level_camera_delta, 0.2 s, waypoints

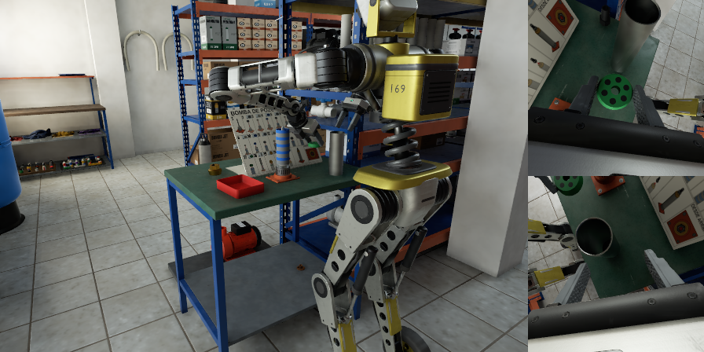R 333 233 1428, -44 88 -16, -36 -1 93, 82. L 192 271 1309, 51 71 49, 69 0 -72, 52. Base. Camera 426, -1 30 95, 100 2 0

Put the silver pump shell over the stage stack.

R478488472523423474500 L441415511500483500497 B500500500
